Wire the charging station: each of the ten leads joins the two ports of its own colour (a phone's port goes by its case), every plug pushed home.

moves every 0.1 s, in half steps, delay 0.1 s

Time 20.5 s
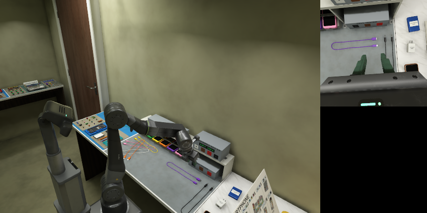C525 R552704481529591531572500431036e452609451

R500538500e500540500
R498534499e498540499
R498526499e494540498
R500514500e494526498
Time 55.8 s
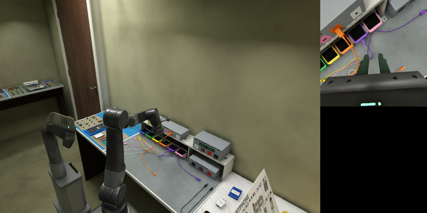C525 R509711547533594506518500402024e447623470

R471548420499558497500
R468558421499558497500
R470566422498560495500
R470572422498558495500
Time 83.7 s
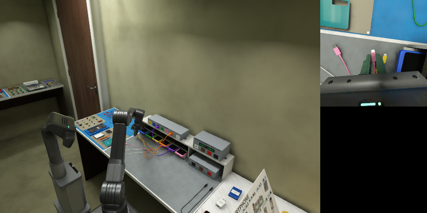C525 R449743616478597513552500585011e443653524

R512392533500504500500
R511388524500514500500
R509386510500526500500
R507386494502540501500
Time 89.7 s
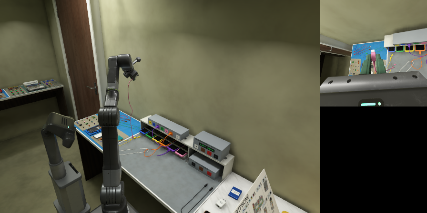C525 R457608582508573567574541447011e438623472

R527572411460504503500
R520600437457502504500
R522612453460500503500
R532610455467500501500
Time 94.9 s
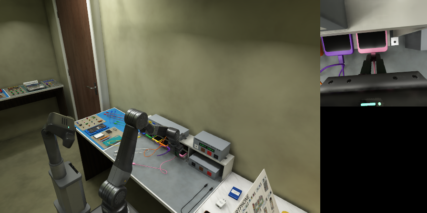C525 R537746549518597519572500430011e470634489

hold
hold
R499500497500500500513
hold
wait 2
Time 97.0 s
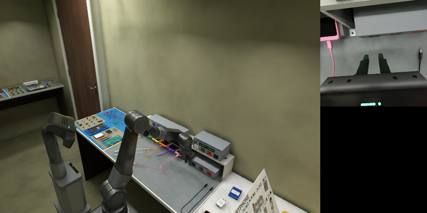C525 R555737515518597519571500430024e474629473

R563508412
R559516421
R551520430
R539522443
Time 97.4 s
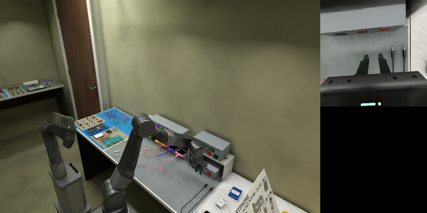C525 R570739496518596519571500430024e483632467

R531518457498502499500
R521514470
R513508479
R505504489
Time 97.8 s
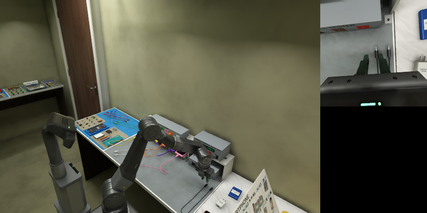C525 R578743486518597518571500429024e490635465

R499500497
hold
hold
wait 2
R497498503
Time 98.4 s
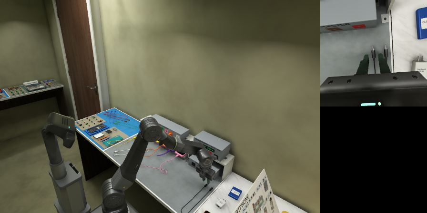C525 R579744484518597518571500429024e491636465

hold
hold
hold
R498510499
R498524499
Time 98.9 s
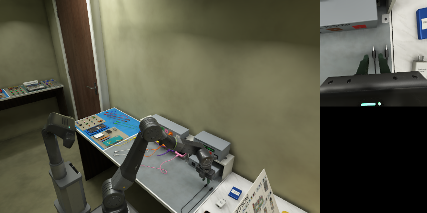C525 R579744485518597518571500429024e491635465

R498532499
R498532499
R498528499
R496518498
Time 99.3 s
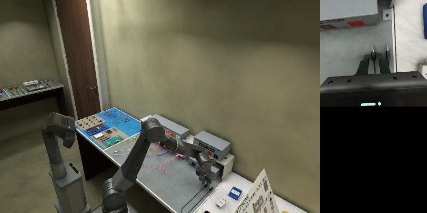C525 R579752485518597518571500429024e494638466

R496508498
hold
R497498501
R497496501502500501476
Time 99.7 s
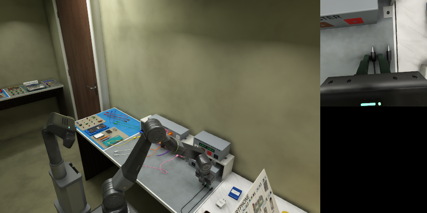C525 R578754485518597518571500429024e496639466

hold
R498498499
hold
hold
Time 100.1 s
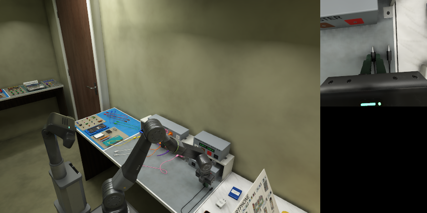C525 R578753485518597519571501429011e496639466

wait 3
R498482499
R495462502
R481444518
R465438537501500498500
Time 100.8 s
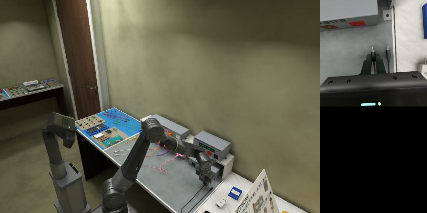C525 R577746486518597519571501429010e491636466

R445452557
R431474571501498498500
R426492577
R428504578503498497500
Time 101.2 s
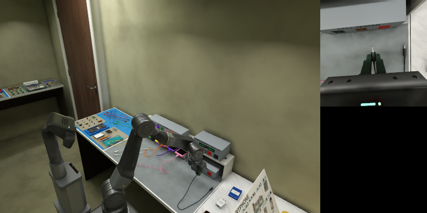C525 R565740499519596519571500430010e481631467

R443512574
R459518565
R486522553
R508524542
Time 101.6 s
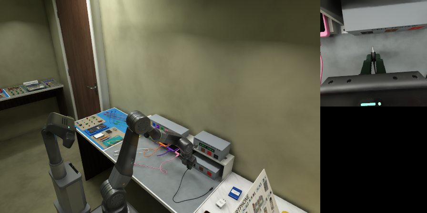C525 R555743514520596520572500430010e475630473

R516520529
R513512516501500498500
R507504505
hold
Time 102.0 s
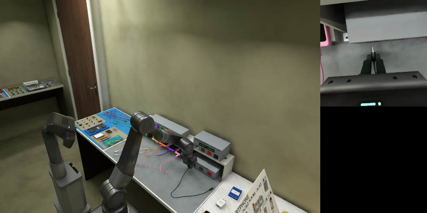C525 R558747520521596521572499430010e480633478

R498498499
hold
hold
R501498503
R505498504
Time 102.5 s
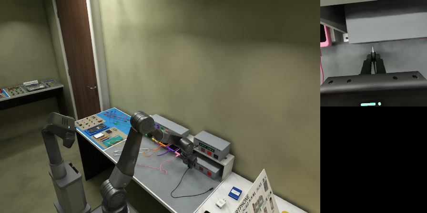C525 R558747520521596521572499430010e479633478

R506498507
R504498506
R504498506
R507498505
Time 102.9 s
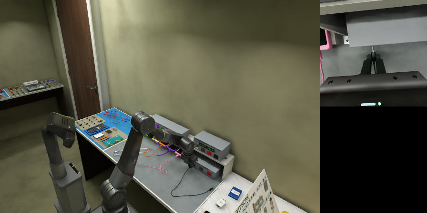C525 R559747522521596521572499430010e480634479

R506498507
R506498507502500501500
R508500508
R509500510
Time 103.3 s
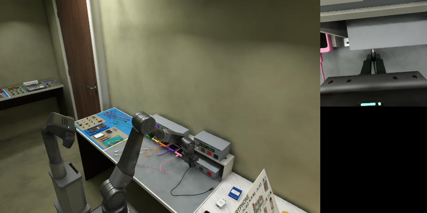C525 R560747523520596521572500430010e482635480

R509500510
R511500511
R512500514
R515500515
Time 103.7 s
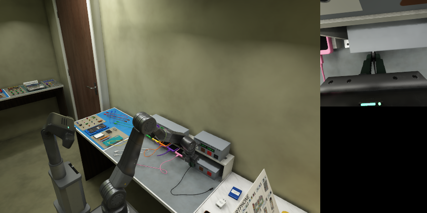C525 R561747523519596520572500430010e483635481

R516500518
R520500519
R519500521
R502500501500500500500
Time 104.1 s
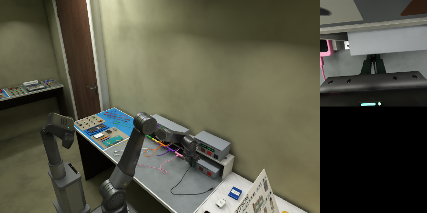C525 R562747524518596519572500430011e484636482

R501500503503500497500
hold
hold
hold
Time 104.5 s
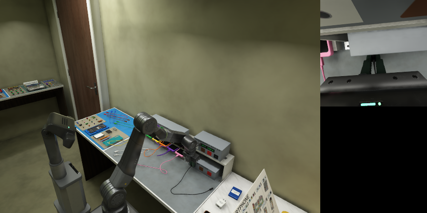C525 R562747524518596520572501430010e483636481

hold
R503500503502500496500
R500500500504500495500
R496500498
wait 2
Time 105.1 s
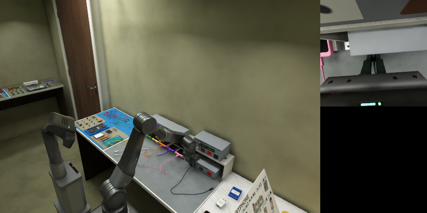C525 R562747524520596521572500430010e483635481

R497500497500500500514
hold
hold
hold
hold
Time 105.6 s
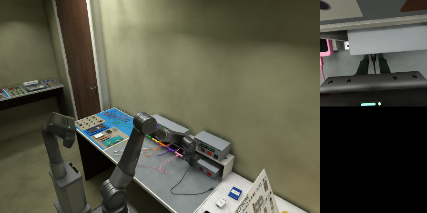C525 R562747524520596521572500430024e483635481

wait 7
R489484489
R477466482500496500500
R452456484500482500500
R427458493500468500500
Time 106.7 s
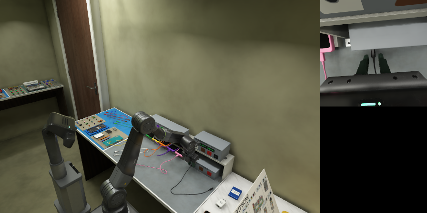C525 R560744522520596521573500431024e480633478

R408464502498454499500
R400472510498444499500
R399478514500442500500
R399482514499442502500
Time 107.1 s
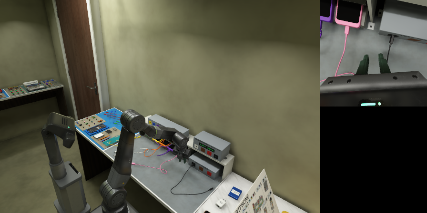C525 R541736522513596526591499459024e467627471

R397488513499440502500
R397494513499440502500
R399498514499442502500
R399500514500442500500
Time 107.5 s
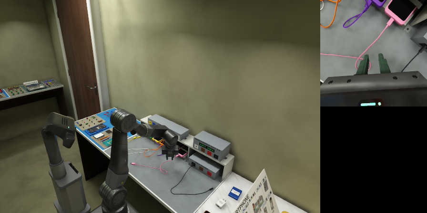C525 R518733525500596528600500503024e456623465

R399500514500442500500
R399500514497440501500
R399504514497440501500
R399508514500442500500
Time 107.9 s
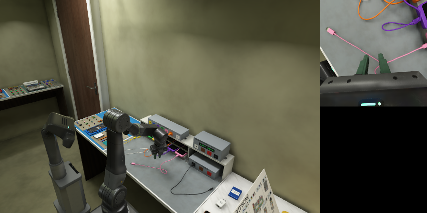C525 R496734528488596524589500546024e449622462

R399514512500442500500
R401522513500442500500
R408526513499448502500
R419528511499454502500
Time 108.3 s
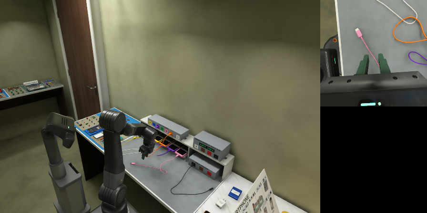C525 R474737531479597516559499581024e445622462

R433526509500462500500
R448522506500470500500
R462516503502478501500
R475510502502486501500
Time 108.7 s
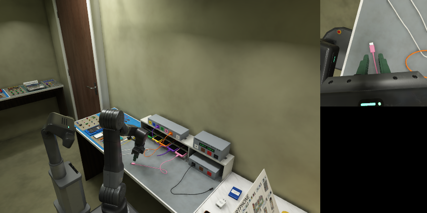C525 R458743533476597508532500595024e443622467

R488504502500492500500
hold
R500498500
hold
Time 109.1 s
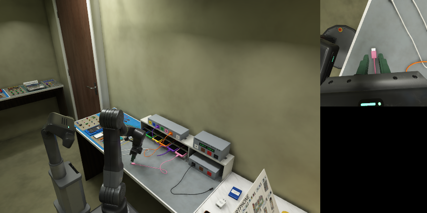C525 R455744534475597507525500597024e443623468

hold
hold
R503500499
hold
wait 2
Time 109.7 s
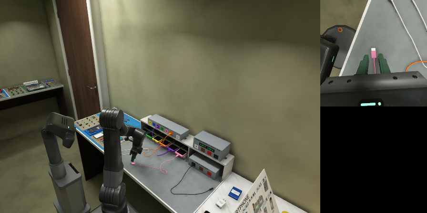C525 R455744534475597507525500597024e443623468

R501512498
R501526498499502502500
R501534498
R503536499
R501528498
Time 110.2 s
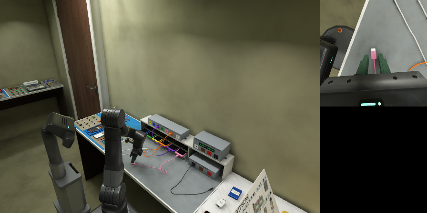C525 R455749534474596507526500596024e444624473

R500518500
R500510500
hold
hold
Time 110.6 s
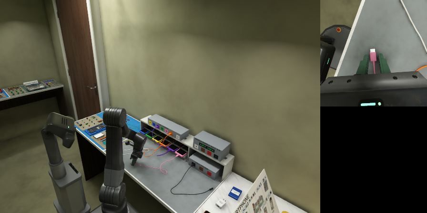C525 R455754534474596507526500596024e445625477

R499498497500500500476
hold
hold
hold
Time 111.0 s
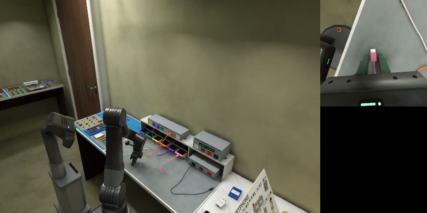C525 R455754534474596507526500596023e445625477

hold
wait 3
R502478501500502500500
R506456502500506500500
R519444512502522501500
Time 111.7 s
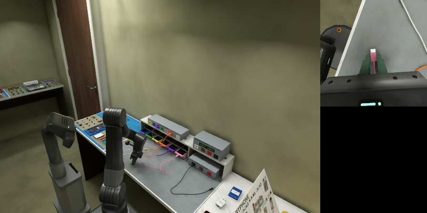C525 R455752534474596507527501596015e444624475

R532440527502540501500
R544442536502552501500
R549448538501558503500
R550450541501560503500
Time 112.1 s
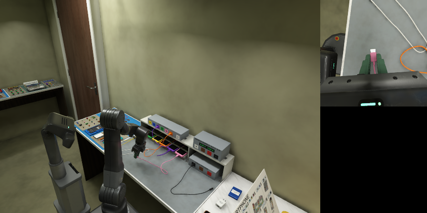C525 R462739539477596514552500585015e444622467

R552452541502560501500
R550452541502560501500
R550450541502562501500
R550450541502562501500
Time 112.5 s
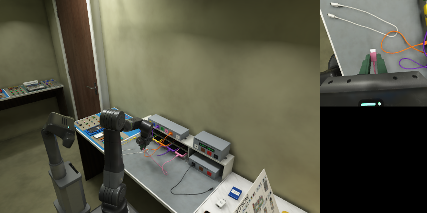C525 R473728548484596524585500553015e445622465

R550450541504560500500
R550450541504560500500
R551452539503562499500
R551458539503562499500
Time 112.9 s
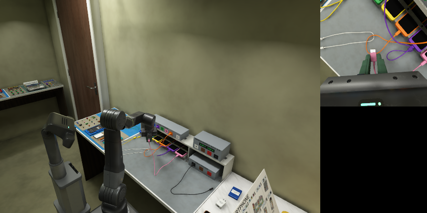C525 R484717558497595531600500509015e445622466

R550462541503562499500
R550472541503562499500
R550486541503560499500
R546504539503556499500
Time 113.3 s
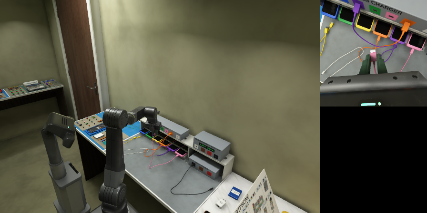C525 R496709567513595530593499462015e447624472

R545520537503548497500
R544526536503532497500
R541524537503518499500
R531518528
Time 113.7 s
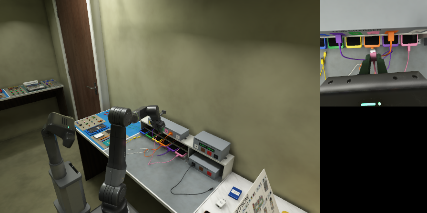C525 R506713576523594525574499433015e451628484

R520510519
R509502508
hold
hold
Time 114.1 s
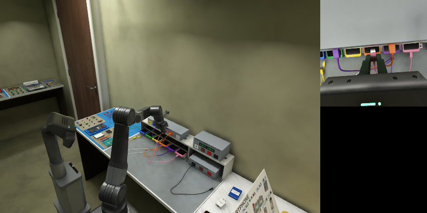C525 R511716581524594525572500430015e454631490

hold
hold
hold
R497496497
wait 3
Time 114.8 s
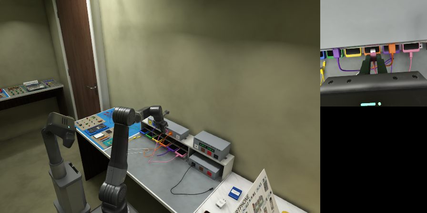C525 R511715581524594525572500430015e454630490

R501500498497500503500
R504500500495500507500
R507500503495500507500
R507498505496500505500
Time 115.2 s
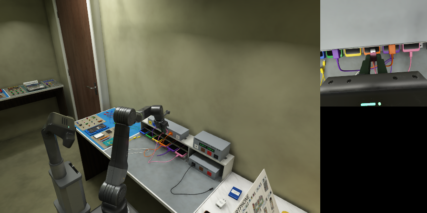C525 R511716581521595522572500430015e455631492

R507498505
R507498505
R508500506
R510500507
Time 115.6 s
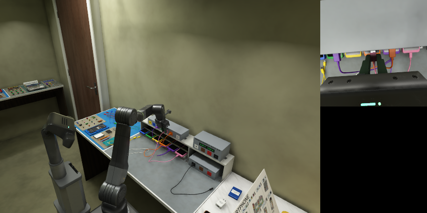C525 R513715582520596520572500430015e456633494

R511500509
R512500512
R514500513
R517500516
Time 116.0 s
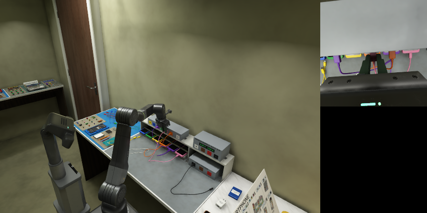C525 R514715583519596519572500430015e457634496

R515500515
R519500517
R502502501500500500500
hold
